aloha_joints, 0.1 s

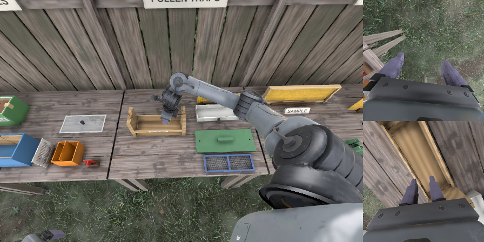R joints 23 47 -19 83 -79 -39 -102, 500 -410 139, 21 4 -98, 22 -97 1, 30. L joints 26 -7 21 80 -50 -110 32, 546 262 173, 0 0 -100, 0 100 0, 94. Torso joints 611. Head -59 59. Camera 195 -58 888, 26 -44 -86, -86 -51 0
[0.454, -0.124, 0.360, 1.403, -0.869, -1.915, 0.561, 1.00, 0.397, 0.814, -0.340, 1.447, -1.373, -0.684, -1.787, 0.32, 0.611, -1.031, 1.031]

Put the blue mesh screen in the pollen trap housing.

[0.452, -0.122, 0.357, 1.402, -0.870, -1.912, 0.563, 1.00, 0.340, 0.925, -0.453, 1.676, -1.390, -0.647, -1.384, 0.32, 0.612, -1.030, 1.031]
